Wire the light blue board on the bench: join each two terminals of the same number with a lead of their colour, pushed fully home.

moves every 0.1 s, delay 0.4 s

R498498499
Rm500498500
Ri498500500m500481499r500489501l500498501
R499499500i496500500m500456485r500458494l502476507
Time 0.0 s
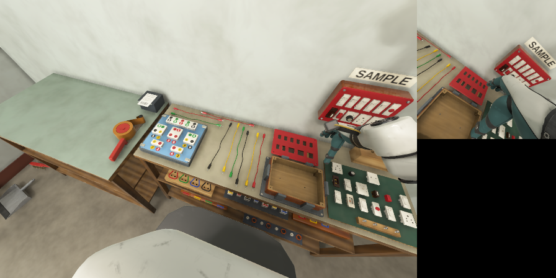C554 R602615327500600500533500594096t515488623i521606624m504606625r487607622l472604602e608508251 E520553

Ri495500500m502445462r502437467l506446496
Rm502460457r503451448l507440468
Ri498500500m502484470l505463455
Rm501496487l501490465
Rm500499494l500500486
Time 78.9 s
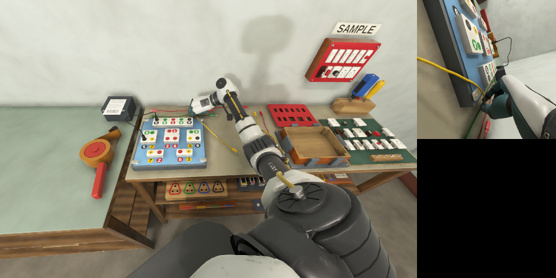C550 R488636403461583540414482453000t515539625i516556626m507544570r490540562l479540556e547602321 E462546

Rm500500499r500500499
R499497498i501493498
R499489498t501507498
R500483498m500500499r500501499
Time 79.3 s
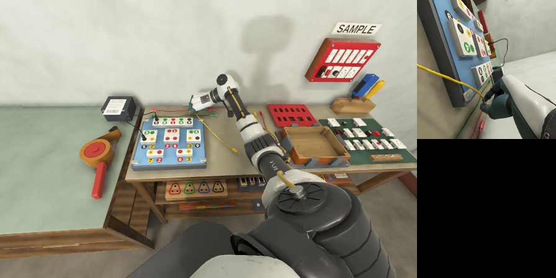C550 R488632403461583540414482453000t515539625i516556626m507544569r490541561l479540555e548601322 E462546

R500485498
Rl500501499
R500497499
hold
hold
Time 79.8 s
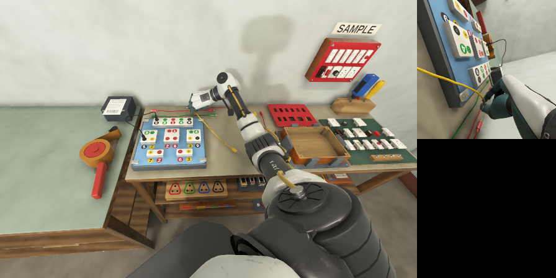C550 R487629403461583540414482453000t515539625i516555626m507544568r490541560l479540555e549600322 E462546

hold
R497492492499502504500t500508498i501492498m500500499r500500499
R493486485497504508500
R491482479494508513500t501509497
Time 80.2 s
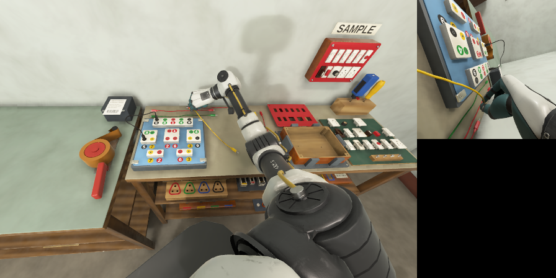C550 R488628403461583540414482453000t515539625i516555626m507544567r490542560l478541554e549600322 E462546

R489480476490511517500m500500499l501500499
R486480471484512516500
R483481468481511511500
R480484467479509504500
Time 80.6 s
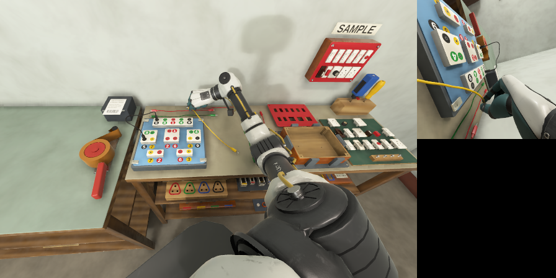C550 R486624399456581540413474457000t514539625i516555626m507544567r490542559l478541554e553601320 E462546

R479487467478507499500
R478489465477505495500
R477491464477505492500
R476491463477505489500
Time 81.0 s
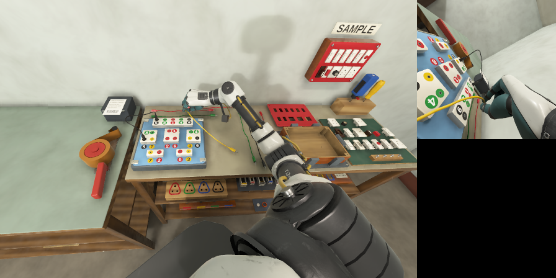C550 R479617387447580529415451481000t515539625i516555626m507544566r490542559l479541553e564603314 E462546

R476491463476506488500
R475490463476506488500
R475489463476506488500
R474488463477507487500
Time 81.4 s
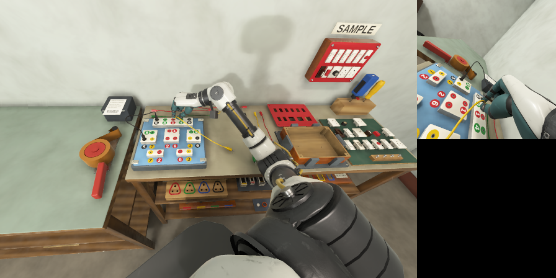C550 R470614372456590505410456504000t514539625i516555626m507544566r490542559l479541553e559608312 E462546

R473491464478507487500
R475502468482506489500
R479514473486505492500
R485518480492503495500
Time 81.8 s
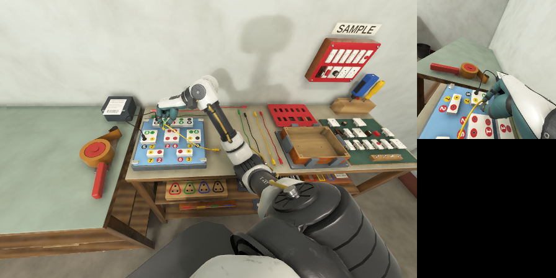C550 R461610356472593476406477524000t514539625i516555626m507544566r490542559l479541553e541614310 E462546

R489516485496501498500
R495508491
R498502496
hold
